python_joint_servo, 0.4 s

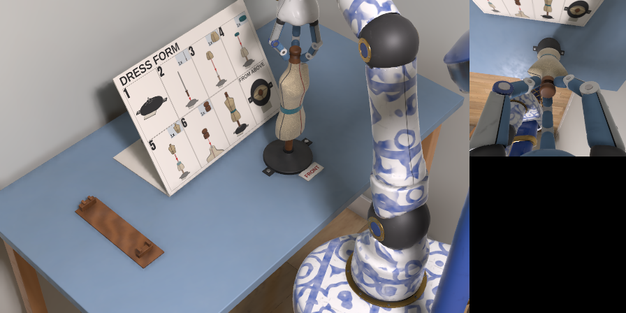R joints 39 13 -8 82 2 87 87, 362 -304 311, -1 2 -100, -69 -72 -1, 26, tips 0 -21 146, 18 10 145, -19 10 147. Torso joints 468. Base. Camera 7 972 1288, 26 -67 -70, -93 -36 0
arm.servo_j([0.676, 0.220, -0.144, 1.423, 0.039, 1.522, 1.515])
arm.gripper.move(0.026)
arm.move_thumb(0.000, -0.021, 0.146)
arm.move_index(0.018, 0.010, 0.145)
arm.move_middle(-0.019, 0.010, 0.147)
torso.move(0.468)
base.move(0.000, 0.000, 0.000)

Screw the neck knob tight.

arm.servo_j([0.812, 0.218, 0.021, 1.422, 0.006, 1.522, 0.635])
arm.gripper.move(0.027)
arm.move_thumb(0.000, -0.022, 0.147)
arm.move_index(0.018, 0.011, 0.146)
arm.move_middle(-0.019, 0.011, 0.147)
